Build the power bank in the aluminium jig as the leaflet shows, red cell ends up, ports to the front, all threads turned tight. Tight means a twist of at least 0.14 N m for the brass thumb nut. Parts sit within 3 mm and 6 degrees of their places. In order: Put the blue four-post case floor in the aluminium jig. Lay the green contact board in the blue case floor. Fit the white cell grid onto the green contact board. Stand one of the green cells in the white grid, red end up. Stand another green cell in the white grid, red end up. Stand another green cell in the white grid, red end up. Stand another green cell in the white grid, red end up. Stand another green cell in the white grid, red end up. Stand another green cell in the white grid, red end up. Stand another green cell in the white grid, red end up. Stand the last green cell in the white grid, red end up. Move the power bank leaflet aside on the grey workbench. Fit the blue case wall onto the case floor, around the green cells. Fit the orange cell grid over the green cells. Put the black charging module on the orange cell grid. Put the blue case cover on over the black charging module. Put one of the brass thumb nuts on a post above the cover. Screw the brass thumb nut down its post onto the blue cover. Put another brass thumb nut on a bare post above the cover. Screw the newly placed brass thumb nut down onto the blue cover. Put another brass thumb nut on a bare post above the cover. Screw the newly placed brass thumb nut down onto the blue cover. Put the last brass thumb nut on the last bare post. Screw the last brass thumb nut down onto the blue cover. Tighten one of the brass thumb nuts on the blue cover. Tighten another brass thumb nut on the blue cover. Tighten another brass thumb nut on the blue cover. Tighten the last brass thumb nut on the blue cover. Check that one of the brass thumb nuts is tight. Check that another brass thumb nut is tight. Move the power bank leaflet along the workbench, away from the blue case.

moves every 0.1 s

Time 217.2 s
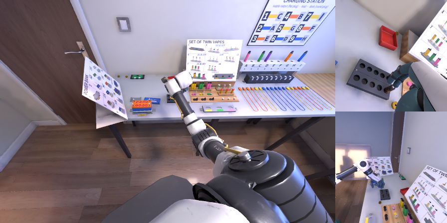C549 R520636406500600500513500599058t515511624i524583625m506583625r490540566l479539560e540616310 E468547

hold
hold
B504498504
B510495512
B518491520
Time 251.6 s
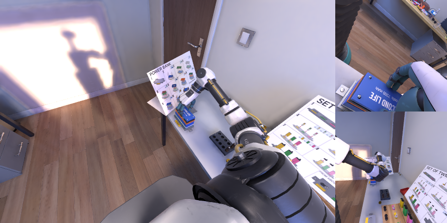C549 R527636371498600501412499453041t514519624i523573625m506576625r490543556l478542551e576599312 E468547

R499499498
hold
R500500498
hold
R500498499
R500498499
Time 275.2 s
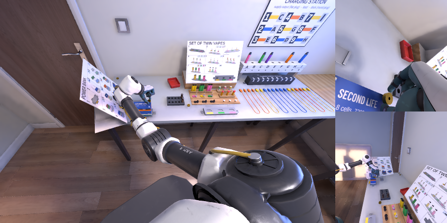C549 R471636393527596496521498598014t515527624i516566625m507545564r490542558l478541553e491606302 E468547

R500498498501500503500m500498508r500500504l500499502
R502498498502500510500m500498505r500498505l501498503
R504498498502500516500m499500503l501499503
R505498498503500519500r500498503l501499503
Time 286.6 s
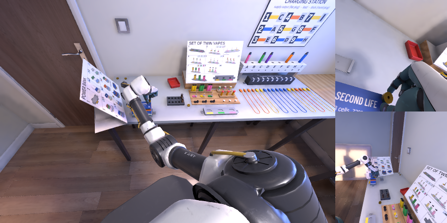C549 R471636393501600500521500598012t517527625i515564626m507545570r491541562l478541556e498613300 E468547

Rt492499500i507501500
Rt487503500i512497500
Rt486507500i512494500
Rt492508499i507492499
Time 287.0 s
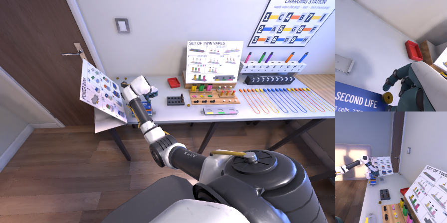C549 R471636393501600500521500598007t502531624i528561625m506545570r491541562l478541556e498613300 E468547

Rt501511499i499490498
Rt510514498i494486496
Rt512514498i493486496
Rt513509499i494489497
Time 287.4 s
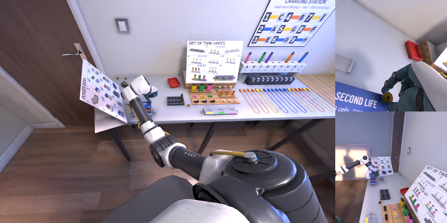C549 R471636393501600500521500598000t504536624i527556625m506545570r491541562l478541556e498613300 E468547

Ri494489496
Rt513510497i495489495
Ri495488494
Rt513513495i495488494
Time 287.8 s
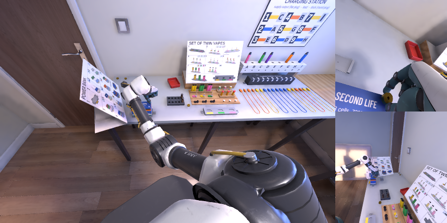C549 R471636393500600500521500598004t507533625i523558626m506545570r491541562l478541556e498613300 E468547

Rt513514495i495487494
Ri496486494
Rt510516494
Ri500485495
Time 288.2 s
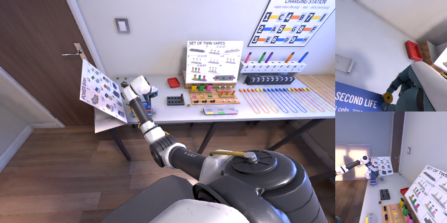C549 R471636393501600500521500598007t514530625i516560625m506545570r491541562l478541556e498613300 E468547

Rt502499499i499502500
Rt501496500i499505500
Rt500496500i500505500
Rt495498500i505502500
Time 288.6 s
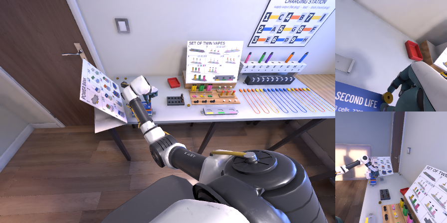C549 R471636393501600500521500598013t516527624i515565625m507545570r491541562l478541556e498613300 E468547

Rt489502500i511498500
Rt485506500i513494500
Rt489507500i509493499
Rt498509500i502492499
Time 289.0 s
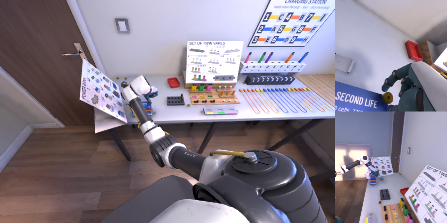C549 R471636393501600500521500598005t501532624i529559625m506545570r491541562l478541556e498613300 E468547

Rt507512499i495488497
Rt512515497i493485495
Rt513509498i494489496
Rt513509498
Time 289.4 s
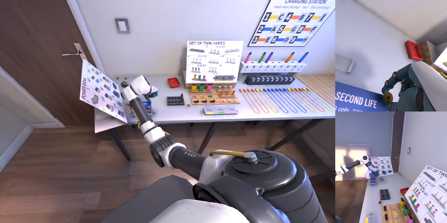C549 R471636393501600500521500598000t504535624i526556625m506545570r491541562l478541556e498613300 E468547

hold
Rt513511497i495489495
Rt512512496i494488494
Rt513513495
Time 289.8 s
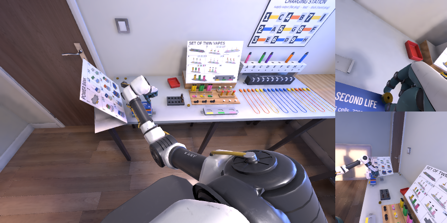C549 R471636393501600500521500598005t508532625i521559625m506545570r491541562l478541556e498613300 E468547

Rt512515495i496486494
Ri498486495
Rt509517495
Rt503500499i497501500
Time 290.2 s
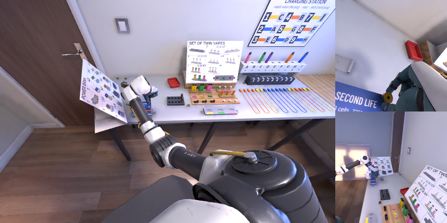C549 R471636393501600500521500598007t515531625i517561626m506545570r491541562l478541556e498613300 E468547

Rt503497499i498504499
Rt501496499i498505499
Rt497497500i502503500
Rt490500500i508500500
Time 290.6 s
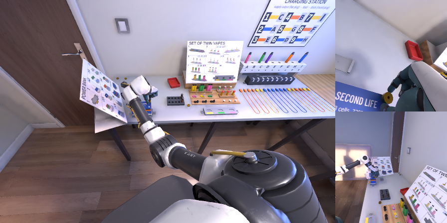C549 R471636393501600500521500598014t515527624i516565625m506545570r491541562l478541556e498613300 E468547

Rt486504500i513496500
Rt487507500i512493500
Rt495508500i506492500
Rt504511499i498489498
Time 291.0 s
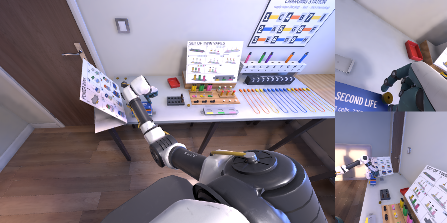C549 R471636393501600500521500598003t501534624i529558625m506545570r491541562l478541556e498613300 E468547

Rt511514498i493486495
Rt513510499
Ri494489496
Rt512510498
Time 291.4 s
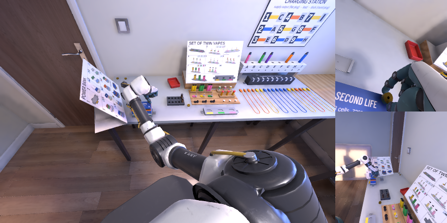C549 R471636393501600500521500598000t505535625i527556625m506545570r491541562l478541556e498613300 E468547

Rt512511497i494489495
Rt512512496
Rt513513495i495488494
Ri496487494
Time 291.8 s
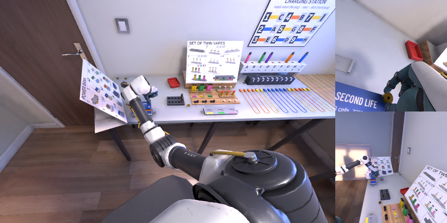C549 R471636393501600500521500598005t509532624i522559625m506545570r491541562l478541556e498613300 E468547

Rt512515495i496486495
hold
Rt505500500i496501500
Rt503498499i498503499
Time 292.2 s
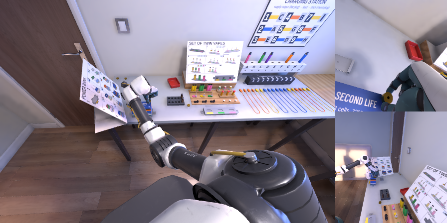C549 R471636393501600500521500598008t515530625i516561626m506545570r491541562l478541556e498613300 E468547

Rt502496499i498505499
Rt500497499i501503499
Rt494499500i506501500
Rt488503500i511497500
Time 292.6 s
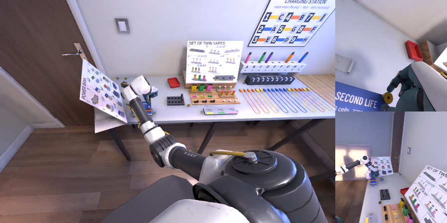C549 R471636393501600500521500598013t513527624i519565625m506545570r491541562l478541556e498613300 E468547

Rt486506500i513494500
Rt490508500i508493500
Rt500510500i501491499
Rt508513499i494487497
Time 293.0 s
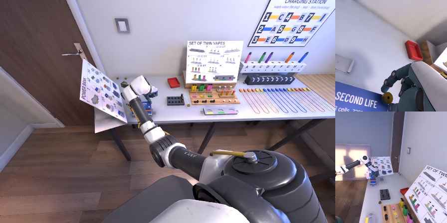C549 R471636393501600500521500598000t502535624i528556625m506545570r491541562l478541556e498613300 E468547

Rt512514497i493485495
Rt513509498i494489496
hold
Rt513509498i494489495
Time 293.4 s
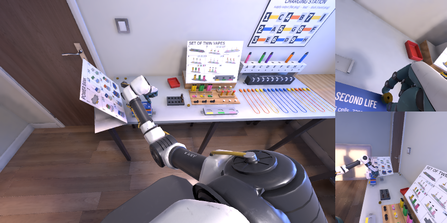C549 R471636393501600500521500598001t505534624i526556625m506545570r491541562l478541556e498613300 E468547

R499499498t513511497i494489495
Rt513512496
Rt513514495i495487494
Ri496486494
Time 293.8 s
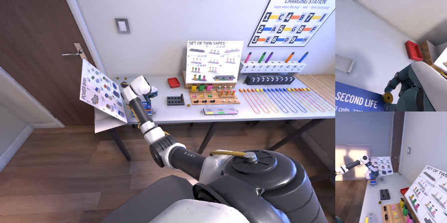C549 R471636393501600500521500598005t509532624i521560626m506545570r491541562l478541556e498613300 E468547

Rt511516494
hold
Rt503499500i499501500
Rt501496500i499504500
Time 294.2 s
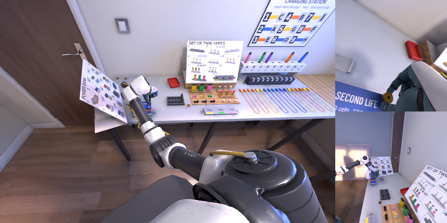C549 R471636393501600500521500598008t516531624i516561626m506545570r491541562l478541556e498613300 E468547

Rt500496500
Rt496497500i504502500
Rt489501500i509499500
Rt486505500i513496500
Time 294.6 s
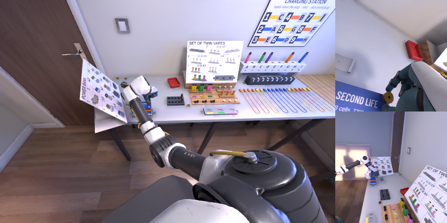C549 R471636393501600500521500598013t512527624i519565626m506545570r491541562l478541556e498613300 E468547

Rt487507500i511494500
Rt496509500i504492499
Rt506512499i497488497
Rt512514497i493485495
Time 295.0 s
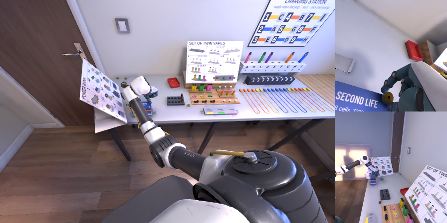C549 R471636393501600500521500598000t502536625i528556625m506545570r491541562l478541556e498613300 E468547

R500498499t514509498i494489496
Ri494489496
Ri494489495
Rt512511497i494489495
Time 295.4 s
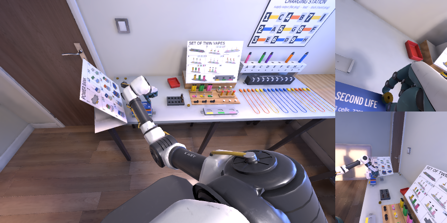C549 R471636393501600500521500598003t506533625i525557626m506545570r491541562l478541556e498613300 E468547

Rt512512496i494488494
Rt513514495
Ri496486494
hold
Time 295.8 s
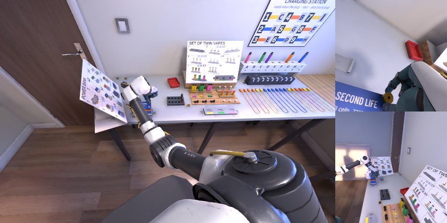C549 R471636393501600500521500598007t512531625i518560625m506545570r491541562l478541556e498613300 E468547

Rt509517494
Rt504500499i498501500
Rt502497499i498503500
Rt501496500i498505500
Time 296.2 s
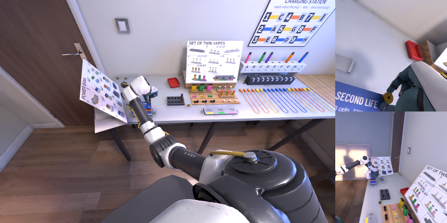C549 R471636393501600500521500598010t516529624i515563626m506545570r491541562l478541556e498613300 E468547

Rt498497500i501503500
Rt492499500i507501500
Rt487504500i512497500
Rt486507500i513494500
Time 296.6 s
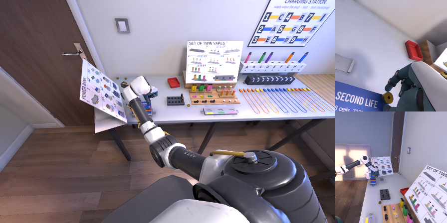C549 R471636393501600500521500598011t506528624i525564626m506545570r491541562l478541556e498613300 E468547

Rt492508499i507493499
Rt502511499i499490498
Rt510514498i494486496
Rt512514498i493485495
